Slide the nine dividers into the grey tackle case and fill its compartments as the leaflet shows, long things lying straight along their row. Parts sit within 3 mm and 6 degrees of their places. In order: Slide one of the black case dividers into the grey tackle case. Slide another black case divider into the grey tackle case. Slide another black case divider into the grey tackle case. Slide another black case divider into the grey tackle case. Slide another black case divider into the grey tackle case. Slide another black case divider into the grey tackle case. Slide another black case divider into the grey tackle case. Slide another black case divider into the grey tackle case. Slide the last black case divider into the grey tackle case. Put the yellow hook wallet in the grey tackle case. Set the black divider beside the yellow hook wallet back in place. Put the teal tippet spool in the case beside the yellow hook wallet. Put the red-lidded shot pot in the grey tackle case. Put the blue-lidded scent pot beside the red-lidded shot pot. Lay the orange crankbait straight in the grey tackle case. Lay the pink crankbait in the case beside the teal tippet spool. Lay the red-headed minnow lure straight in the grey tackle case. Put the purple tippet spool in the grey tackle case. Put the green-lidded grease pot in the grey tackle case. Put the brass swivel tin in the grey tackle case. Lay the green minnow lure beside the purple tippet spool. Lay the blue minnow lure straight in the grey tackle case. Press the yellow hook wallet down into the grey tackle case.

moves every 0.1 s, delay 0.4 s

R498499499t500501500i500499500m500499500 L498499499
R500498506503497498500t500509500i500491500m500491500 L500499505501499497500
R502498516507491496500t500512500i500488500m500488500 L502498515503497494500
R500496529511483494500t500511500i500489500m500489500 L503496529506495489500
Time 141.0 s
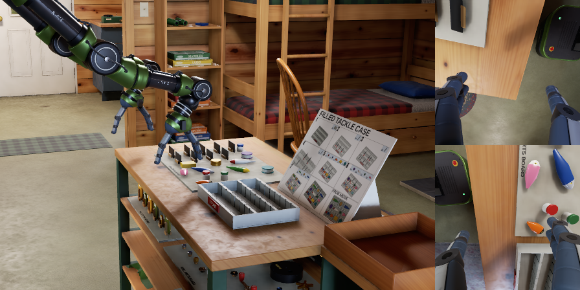C515 R469652777500600500589500545126t500425646i512574647m488574647e412566748 L419652875500600500411500455126t500575645i512426647m488426647e362566846

R495492540515474494500t500510499i500490499m500490499 L501493542509492485500
R489489548517467494500t500511500i500489500m500489500 L497489552511490482500
R485485553518462493500t500511500i500489500m500489500 L494485559513489480500
R481484554518459493500t500512500i500488500m500488500 L491480562514489479500
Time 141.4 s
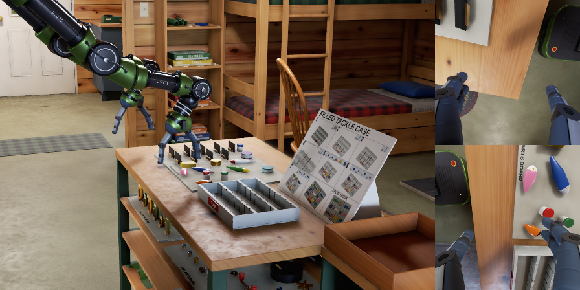C515 R470652779502600504587496550111t500435646i512563647m488563647e411566748 L420652878504600502412504453126t500575645i512426647m488426647e361566847

R478483552518458492500t500511500i500489500m500489500 L488475562516489479500
R474482548517457492500t500511500i500489500m500489500 L483470561517488479500
R470481544516457492500t500511500i500488500m500488500 L479465559517488480500
R466481539513456492500t500512500i500488500m500488500 L474461557518488480500
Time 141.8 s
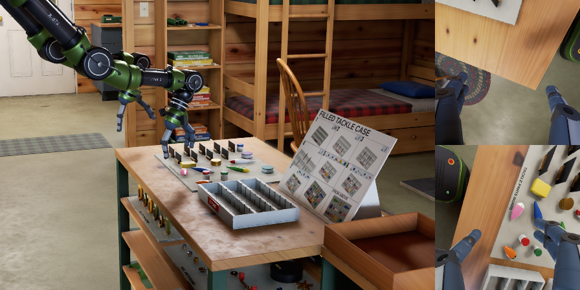C515 R468649793504598521568482571089t500446646i512552647m488552647e405570750 L420649892519597512418523447126t500575645i512426647m488426647e352572848

R463482534512455491500t500512500i500488500m500488500 L470456554519488481500
R460483529510455491500t500512500i500488500m500488500 L464452551519488482500
R458484523509455490500t500502499i500498499m500498499 L460448547520488482500
R456484517507455490500t500510497i500492498m500492498 L455443543520489483500
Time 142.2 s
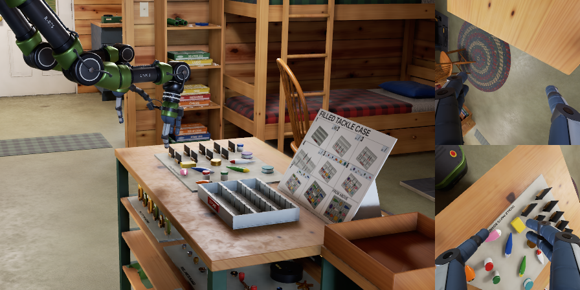C515 R459643812496591541520460589059t500461646i512537647m488537647e397575752 L416639915540585535436553444126t500575645i512426647m488426647e341579848

R456485512505455490500t500505500i500495500m500495500 L452440538521488483500
R456486506503455489500t500509498i500493499m500493499 L448436532522488484500
R456488501502455489500t500517494i500486496m500486496 L444433527522488485500
R457489496501456488500t500503500i500498500m500498500 L441430521523488486500
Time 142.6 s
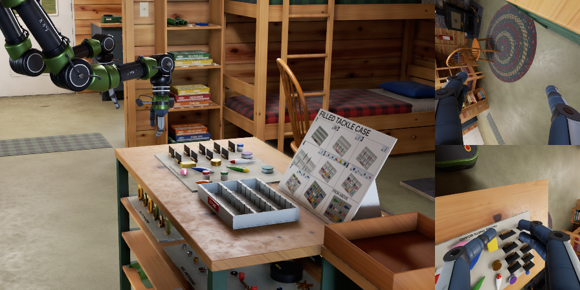C515 R446637822483587546471451582038t500472645i512527646m488527646e389579751 L405623933549566556457575450126t500575645i512426647m488426647e329584846

R459489492499456487500t500508498i500493499m500493499 L438426515523488486500
R461489488498457486500t500490504i500506503m500506503 L436424508523488487500
R464489485497457485500t500492503 L434422501524488488500
R467488481496457485500 L433420493524488489500
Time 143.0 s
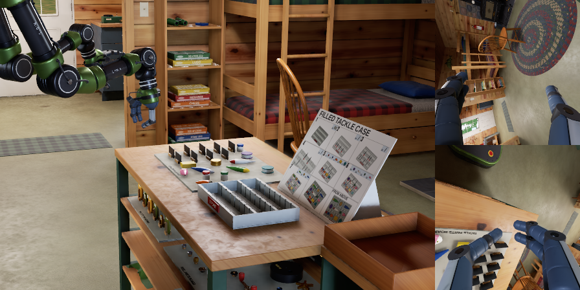C515 R432633824472589537430455555012t500486642i512516644m488516644e380584748 L388603944551542575477591465126t500575645i512426647m488426647e319588840

R470487479495458484500 L432418486525488489500
R474486477494459483500 L433418479525488490500
R477485477493461483500 L435420473524488491500
R482486478493466484500 L443429471522489493500
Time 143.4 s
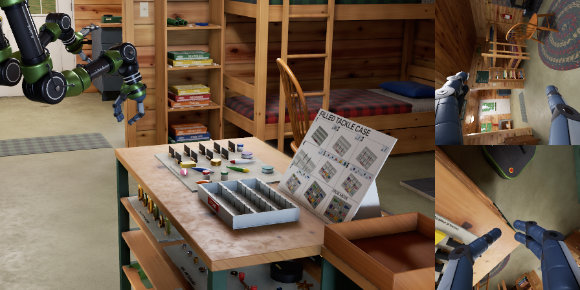C515 R419630820472594521406469515023t500480645i512519647m488519647e370588742 L367578948544514589494599488126t500575645i512426647m488426647e311591832

R487487482494473486500 L454441473518491494500
R492491487496482490500 L469460480513494496500
L483477488
hold
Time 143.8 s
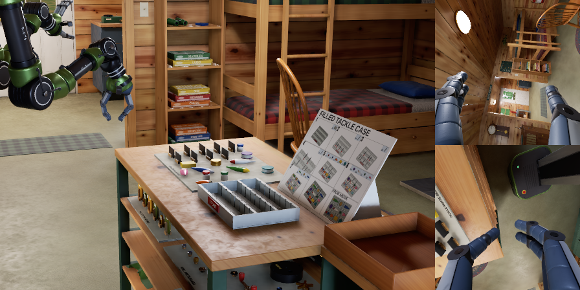C515 R411625813485599504405487473026t500478646i512521647m488521647e363591734 L346551942532485593505599514126t500575645i512426647m488426647e305592822

R499499499500499500500
R499499499
hold
hold
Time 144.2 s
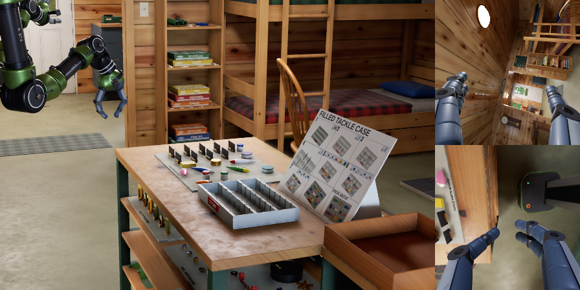C515 R409623809496600498411495455026t500478646i512521647m488521647e359592729 L336538936525471592507596528126t500575645i512426647m488426647e303593816

hold
R499499498 L499498497
R499499497 L499498497
hold
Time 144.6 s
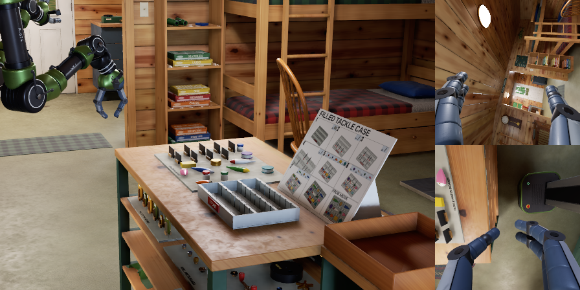C515 R409623809495600497411495454026t500478646i512521647m488521647e359592729 L335538936525471592508596528126t500575645i512426647m488426647e303593816

hold
hold
hold
L499499498 B505503499
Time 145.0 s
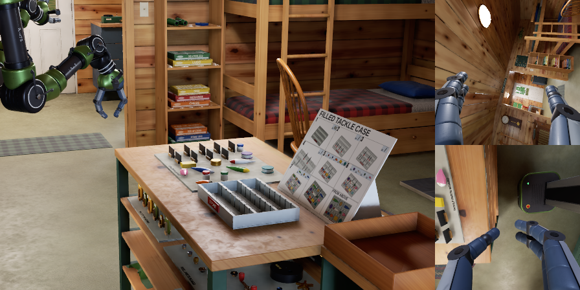C515 R409622809495600498411495454026t500478646i512521647m488521647e358592729 L335537936525471592508596528126t500575645i512426647m488426647e303593816

B516510496
B529518493
B541525490
B549530488
B554533487
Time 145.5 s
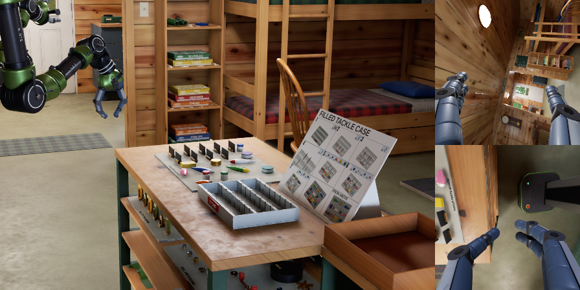C515 R409622809495600498411495454026t500478646i512521647m488521647e359592729 L335537936525471592508596528126t500575645i512426647m488426647e303593816

B553532487
B548529488
B539524490
B527517493
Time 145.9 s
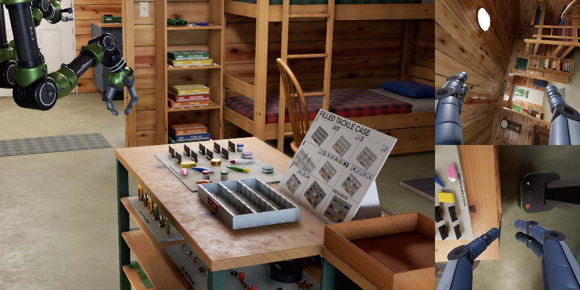C515 R419622821496600498410495457026t500478646i512521647m488521647e367592743 L349537949528471592508596528126t500575645i512426647m488426647e314593831

B514508496
hold
B500500500
B501501500
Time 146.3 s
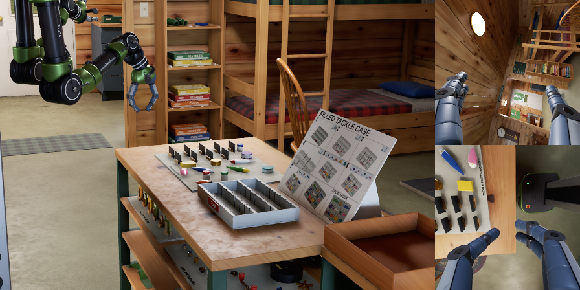C515 R433623837495600497409494459026t500478646i512521647m488521647e379592760 L368538969530471591509596527126t500575645i512426647m488426647e329593850

B503502499
B504503499
B505503499
B505503499
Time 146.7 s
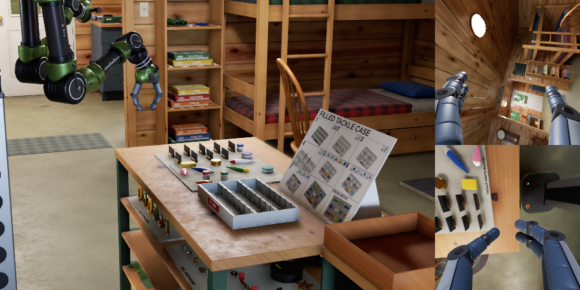C515 R436622840495600498408495460026t500478646i512521647m488521647e381592763 L371537971531471590510596528126t500575645i512426647m488426647e331593853

B506504499
B506504498
B507504498
B507504498
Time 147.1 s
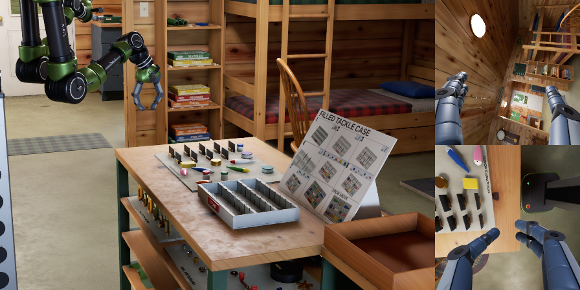C515 R437622841495600498408495460026t500478646i512521647m488521647e382592765 L373537972531471590509596528126t500575645i512426647m488426647e332593855

B508505498
R500500500 B509506498
B509506498
B509506498
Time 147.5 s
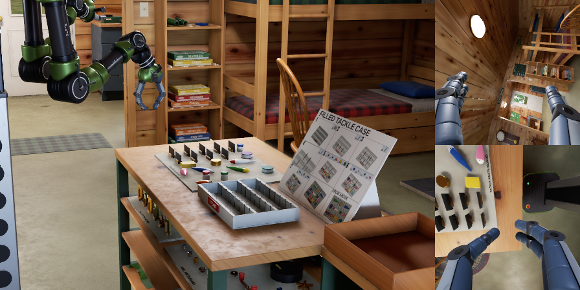C515 R439622843495600498408495461026t500478646i512521647m488521647e383592767 L375537975532471590510596528126t500575645i512426647m488426647e334593858

B509506497
B510506497
B510506498
B510506498
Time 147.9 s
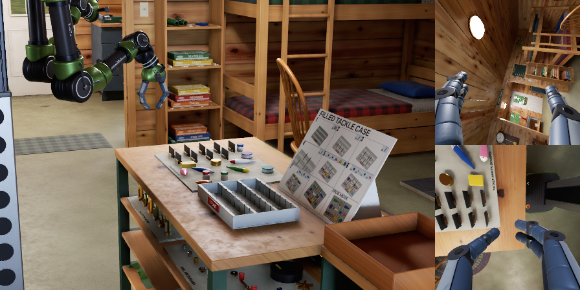C515 R442623846495600498408495461026t500478646i512521647m488521647e386592770 L379537978532471590510596527126t500575645i512426647m488426647e337593861

B510506498
B510506497
B509506498
B509506498
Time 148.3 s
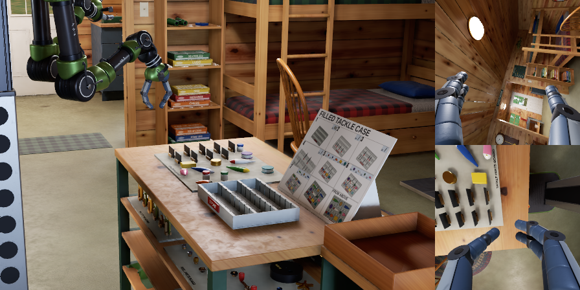C515 R445622849495600498408495462026t500478646i512521647m488521647e388592773 L383537982533471590510596527126t500575645i512426647m488426647e340593865

B509505498
B508505497
B507505498
B507505498
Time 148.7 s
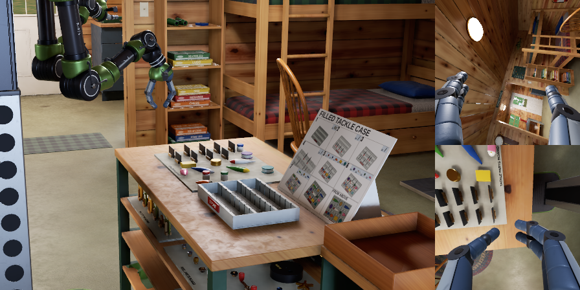C515 R448623852495600498407495463026t500478646i512521647m488521647e391592777 L387537985534471590510596527126t500575645i512426647m488426647e343593869

B507504499
B506503498
B506503499
B505503499
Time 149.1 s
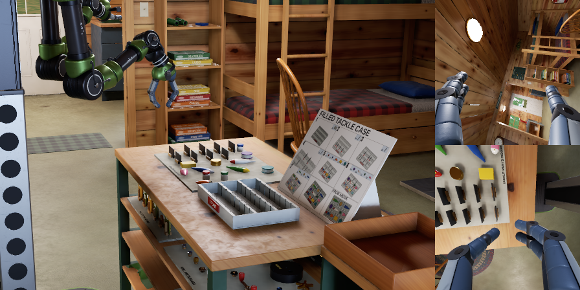C515 R451623855495600498407495463026t500478646i512521647m488521647e393592780 L390537988534471589510596527126t500575645i512426647m488426647e346593872

B504503499
B503502499
hold
hold
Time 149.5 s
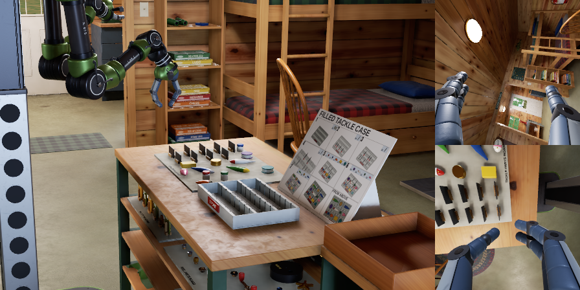C515 R453623857495600498407495464026t500478646i512521647m488521647e394592782 L393537990535471589510596527126t500575645i512426647m488426647e348593874

hold
hold
hold
hold
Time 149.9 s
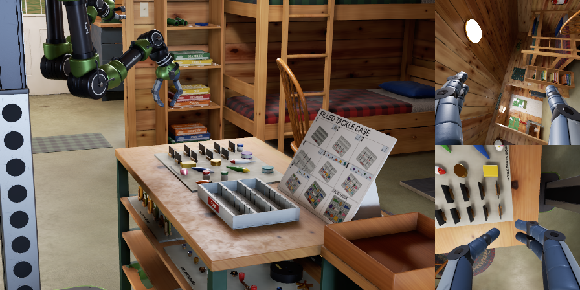C515 R454622858495600498407495464026t500478646i512521647m488521647e395592783 L394537992535471589510596527126t500575645i512426647m488426647e349593876

hold
hold
hold
hold
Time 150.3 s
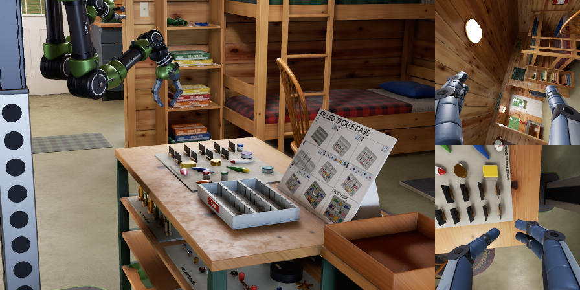C515 R453622858495600498407495464026t500478646i512521647m488521647e395592783 L394537991535471589510596527126t500575645i512426647m488426647e349593875

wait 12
R499502499 L499501498
R499508499e500509500 L499508498e500509500
R499518499e500518500 L499517498e500518500
R499527499e500526500 L499527499e500526499
R500532499e500528499 L499532499e499528497
R500532499e499528499 L499532499e499528497
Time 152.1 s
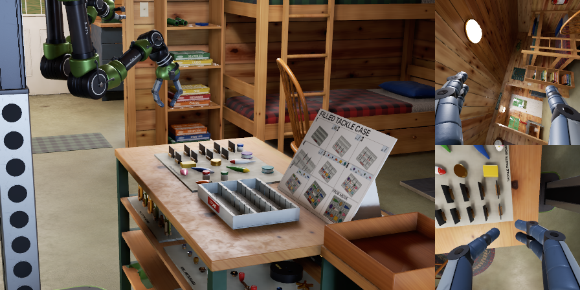C515 R454623858495600498407495464026t500478646i512521647m488521647e395592783 L394538991535471589510596527126t500575645i512426647m488426647e349593875

R500530498e500528499 L499530498e499528498
R499528498e500528500 L499528498e500528499
R499527499e500528500 L499526498e500528501
R499522499e501528501 L499522499e502528504
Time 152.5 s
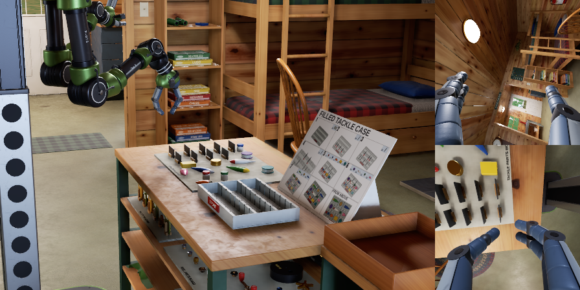C515 R453630858495600498407495464026t500478646i512521647m488521647e395598783 L394545991535471589510596527126t500575645i512426647m488426647e349599875

R499515499e501522502 L499514499e502522506
hold
hold
hold
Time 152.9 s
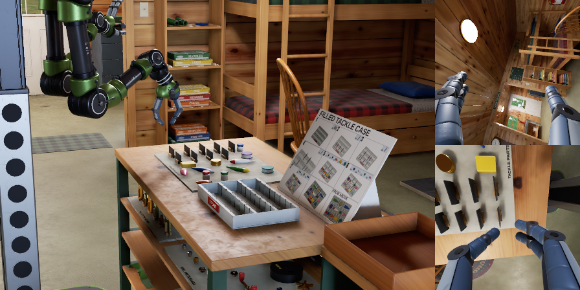C515 R453641858495600498407495464026t500478646i512521647m488521647e395607783 L394556991535471589510596527126t500575645i512426647m488426647e349608874

hold
R501506501
R504514504
R507528508
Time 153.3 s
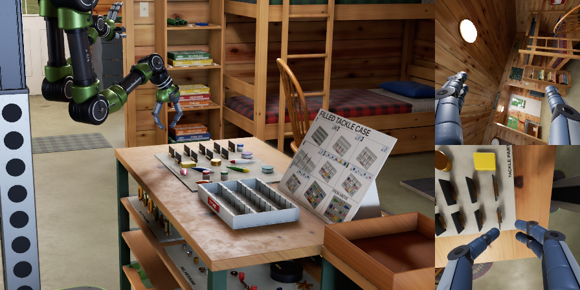C515 R454644858495600498407495464026t500478646i512521647m488521647e395613783 L394558992535471589510596527126t500575645i512426647m488426647e349614876

R509540511
R509544511
R507540509
R504526505
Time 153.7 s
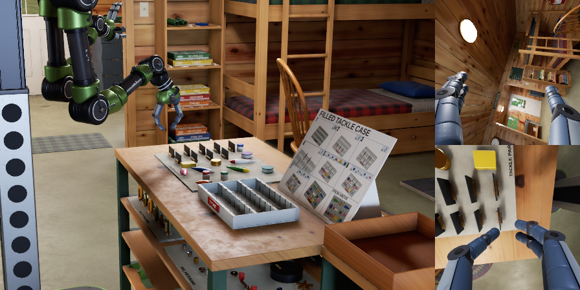C515 R454645858495600498407495464026t500478646i512521647m488521647e395613783 L394558991535471589510596527126t500575645i512426647m488426647e349614875

hold
hold
hold
hold
